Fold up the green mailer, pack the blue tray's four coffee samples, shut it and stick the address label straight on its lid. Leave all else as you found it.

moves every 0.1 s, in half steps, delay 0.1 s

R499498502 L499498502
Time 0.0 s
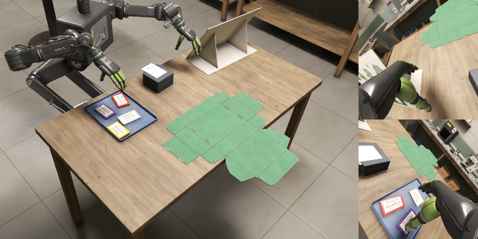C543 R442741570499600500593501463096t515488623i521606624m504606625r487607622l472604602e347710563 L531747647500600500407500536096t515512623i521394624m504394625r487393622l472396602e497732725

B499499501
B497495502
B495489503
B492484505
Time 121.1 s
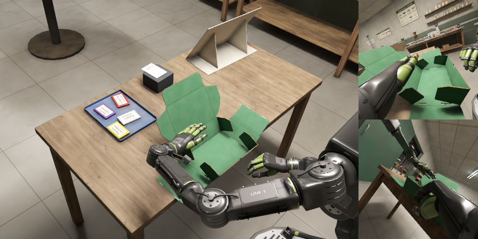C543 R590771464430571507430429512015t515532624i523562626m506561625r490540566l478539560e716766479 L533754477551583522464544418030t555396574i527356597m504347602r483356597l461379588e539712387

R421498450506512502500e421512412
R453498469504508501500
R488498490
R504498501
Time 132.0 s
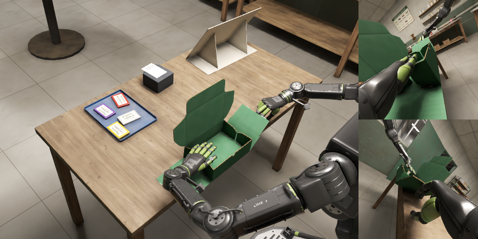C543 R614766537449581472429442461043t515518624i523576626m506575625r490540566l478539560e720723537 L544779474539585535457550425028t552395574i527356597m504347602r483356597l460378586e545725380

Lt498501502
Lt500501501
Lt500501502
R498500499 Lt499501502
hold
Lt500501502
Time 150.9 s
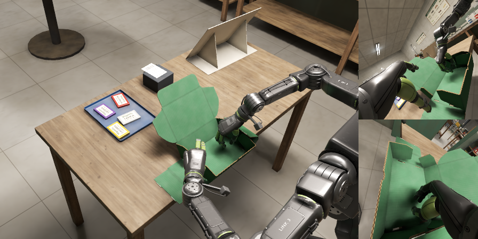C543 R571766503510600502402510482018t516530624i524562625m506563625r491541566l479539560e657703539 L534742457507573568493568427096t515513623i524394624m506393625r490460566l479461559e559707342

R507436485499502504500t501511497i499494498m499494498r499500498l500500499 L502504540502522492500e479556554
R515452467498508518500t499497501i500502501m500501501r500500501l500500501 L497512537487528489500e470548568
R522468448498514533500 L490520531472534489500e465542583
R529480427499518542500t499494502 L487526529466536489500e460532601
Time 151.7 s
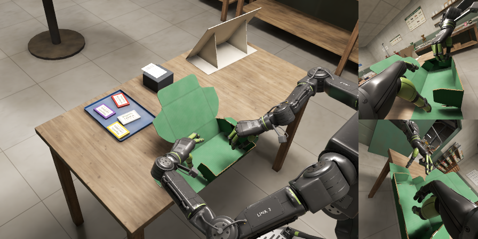C543 R577751482470595503405470499015t515532624i523561626m506561625r490540566l479539560e663712540 L532752471545582535469551420096t515512623i524394624m506393625r490460566l479461559e546725377

R517514413498520547500e481610427 L500502506490510499500
R499538424501518536500e479596420
R479564433504514526500e480580418
R467580444504510520500e481566421
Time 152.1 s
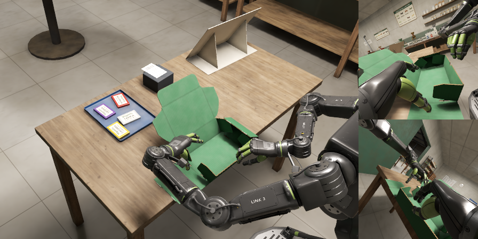C543 R578754464441580509421441513015t515531625i523561626m506562625r490540566l479539560e660735525 L531755473551584520461543419096t515512623i524394624m506393625r490460566l479461559e543724389

R467578450505510518500e484556424
R480550469502506513500e489534448
R495516488
hold
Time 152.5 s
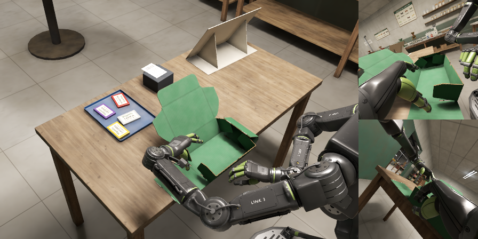C543 R571769454432572516430430516015t515531625i523561626m506562625r490540566l479539560e657747510 L531755473551584521461544419096t515512623i524394624m506393625r490460566l479461559e543724390

hold
L502498501
hold
hold
hold
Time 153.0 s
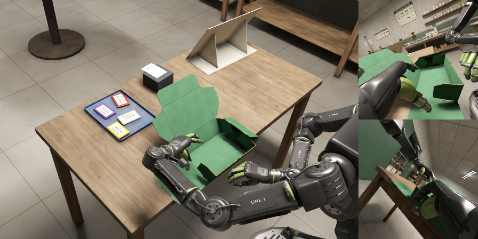C543 R571769454432572515430430516015t515531625i523561626m506562625r490540566l479539560e657747510 L531755473551584521461544419096t515512623i524394624m506393625r490460566l479461559e543724390

hold
Lt503498501i500498499
Lt531479502i501491496m500493499r500501504l500500501
Lt556449491i502474485m500478494r499495528l500501511
Lt554422470i503467477m499463484r495457552l493481539
Lt518412454i502473477m498465481r493405532l483439539
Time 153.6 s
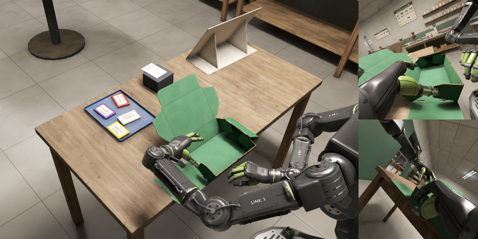C543 R571769454432572515430430516015t515531625i523561626m506562625r490540566l479539560e657747510 L531755473551584521461544419087t562479620i525377616m506377622r489460586l479463567e543724390

Lt485432461i501484484m498481487r494403499l481422514
Li500493492m499491492l488441489
Lt484487494m500496495l497472483
Lt493496498i500499499r500495495
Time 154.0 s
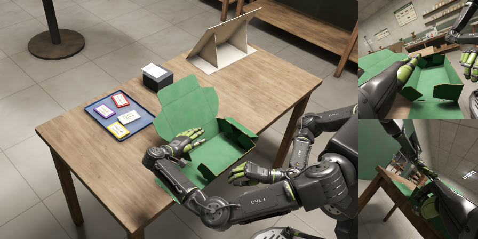C543 R571769454432572515430430516015t515531625i523561626m506562625r490540566l479539560e657747510 L531755473551584521461544419030t560399576i526359600m504349604r483358600l460384592e543724390

R501496503 L502512501i500499499l500495495
R498492508501502498500 L501538504i500499498
R497490510 L500560508i500499498
R498492506 L497566510i501498497
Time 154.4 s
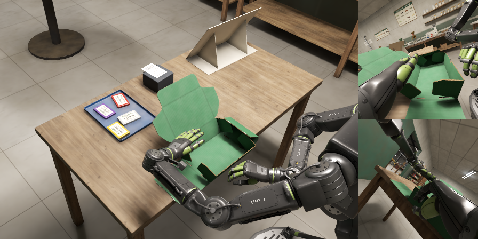C543 R571769455433572516430431517015t515531625i523561626m506562625r490540566l479539560e657747511 L531761474551584521461544419028t556396574i526359600m504347602r483355597l460377585e544725391

L498558506
L504542499i500499499
R502496501498500499500 L511526493
R496492505499500497500 L516514488
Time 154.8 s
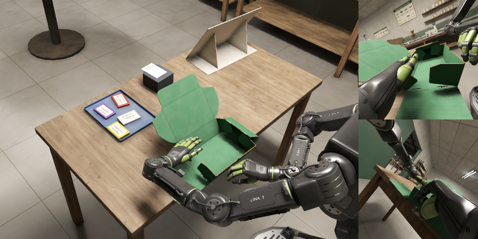C543 R570768456433572516430431517015t515531625i523561626m506562625r490540566l479539560e657746511 L531773475551583520461544419029t556396574i527357597m504347602r483355597l460377585e546729396

R492490512499500496500 L521508486l500501501
R489490515499500496500 L524510484e503504470
R488490517499500496500 L526510483e503502471
R488492517499500496500 L526512483l499502502
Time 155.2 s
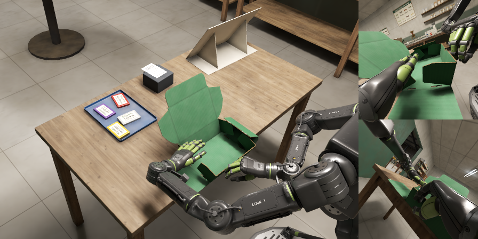C543 R568767458435575515427433517015t515531625i523561626m506561625r490540566l479539560e656745513 L534774472550584522461544419029t556396574i527357597m504347602r483355597l461375583e547731391

R489494513 L524514484
L524516484l499503503
Rm500501500 L524516484
L522518484l498503503
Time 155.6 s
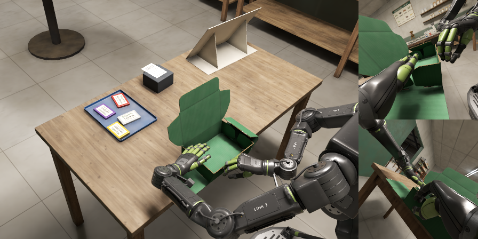C543 R566766460436576515426435517015t515531625i523561626m506561625r490540566l479539560e655743514 L539776469550584522461545420029t556396574i527357597m504347602r483355597l461376583e549732385

L518518489498500499500l498503503
L509520497505500506500l498505505
L504522499510500509500l499506507
R502498501m500501500 L502524501511500512500t499500500l499506507
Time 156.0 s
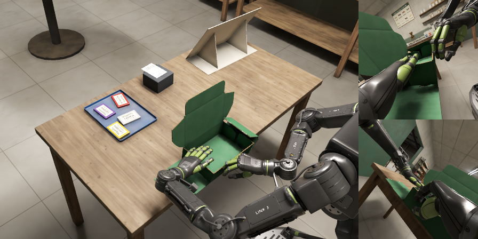C543 R566766460436576515426435517015t515531625i523561626m506562625r490540566l479539560e655743514 L541778468546585527459547422029t556396574i527357597m504347602r483355597l459376583e550733381

L504524501509500511500t499500501l500505507
L510524503t501501502l500504504
Rm500499500 L517524505499502502500l500502503
L519524506499502502500t503502502l500502503
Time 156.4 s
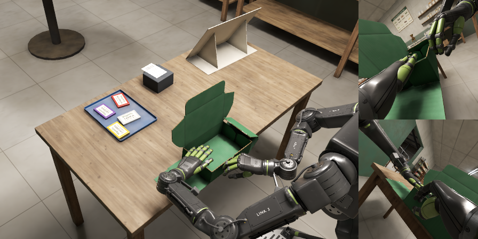C543 R566766460436576515426435517016t515531625i523561626m506562625r490540566l479539560e655743514 L540779470540585533456550425027t553394573i527357597m504347602r483355597l459378586e551735380

L518524503t502502502l501502503
hold
Lt502502502
Lt505503502
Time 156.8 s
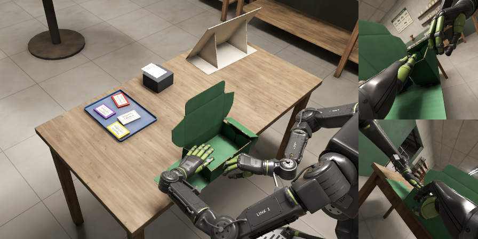C543 R566766460436576515426435517015t515531625i523561626m506561625r490540566l479539560e655743514 L541779471540585535456551426027t552394574i527357597m504347602r483355597l459376584e552735381

Lt507504502
R514498496t500490500i500511500m500511500 Ll502504504
R537498489t500486500i500514500m500514500e510506503 Lt507504502
R559494500499500489500m500512500e518500516
R568484532497502470500e523482541 Ll501503503
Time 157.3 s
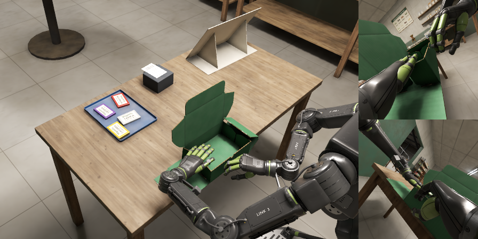C543 R570766459436576515426435517032t515524625i523570626m506570625r490540566l479539560e656744514 L541780471540585534456551426028t554395574i527357597m504347602r483355597l460378586e552736381

R566476563497498455500e528456565 Lt506504503
R563472579497488449500e536430585
R560468584495478448500e550408595 Ll500502502
R559466586494466452500e570388597 Ll500501502
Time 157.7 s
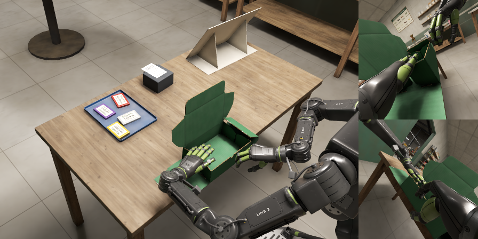C543 R585762470460591512410458516043t515518624i523575626m506576625r490540566l479539560e663735527 L541779471540585534456550426029t556396574i527357597m504347602r483355597l461379586e552736381

R557466585494458460500e589380589 Lt504504503
R555466584491454470500
R550468581488454479500 Lt504503503
R541472578485458489500 Lt504503502
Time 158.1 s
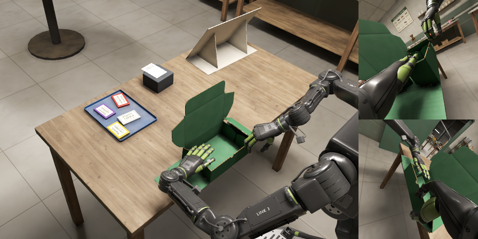C543 R598756487487599500401487489043t515517625i523575626m506576625r490541566l479539560e681711545 L541779472540585534456551426029t555396575i527357597m504347602r483355597l460377585e552735381

R534476572485462495500 Lt504503502
R525480573486466504500 Lt505503502
R513486573485470514500 Lt503503502
R507492571483472520500e549536490 Lt503503502
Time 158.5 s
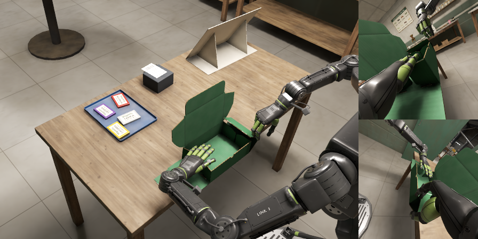C543 R606751502493599487408488461043t515517625i523575626m506576625r490540566l479539560e699698549 L542779471540585534456551426030t557397574i527357597m504347602r483355597l460377585e552736381

R497498570480474529500e538564485 Lt504503502
R482504570479476541500 Lt501502503
R466510567480482550500
R458514560481488553500 Lt502503502
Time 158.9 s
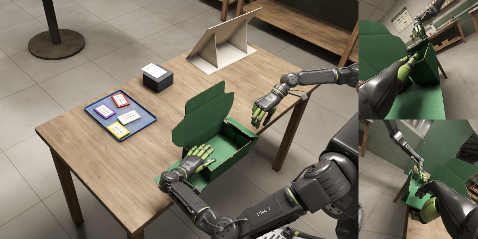C543 R606750515479594473420467449043t515517625i523575626m506576625r490540566l479539560e707709546 L542779471540585534456551426030t559397574i527357597m504347602r483355597l460377585e552736381

R467514540487494540500 Lt502502502
R485506514494498519500 Lt501502502
R496500499
hold
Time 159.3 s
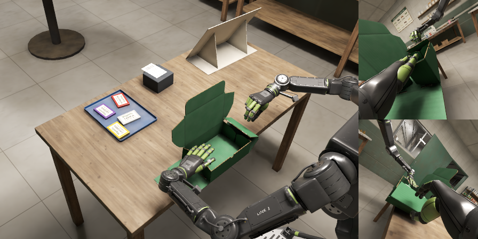C543 R598752526453579460440438449043t515517625i523575626m506576625r490541566l479539560e704722542 L542779472540585534456550426029t556396574i527357597m504347602r483355597l460377585e552735381

Lt503503502
Lt504503502
R499498497
R497498495 Lt506503502
hold
